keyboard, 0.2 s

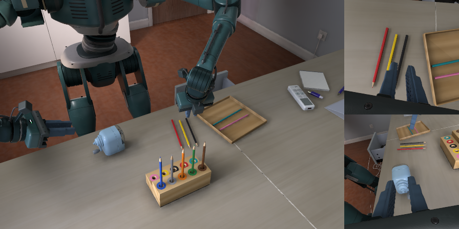R -300 590 630, 76 42 50, 54 1 -84, 22. L 66 655 774, -5 92 39, 96 -5 26, 16. Base. Camera 762, 0 65 76, 100 0 0

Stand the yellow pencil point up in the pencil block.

L> d4 f11 w9 i4 e1 j3
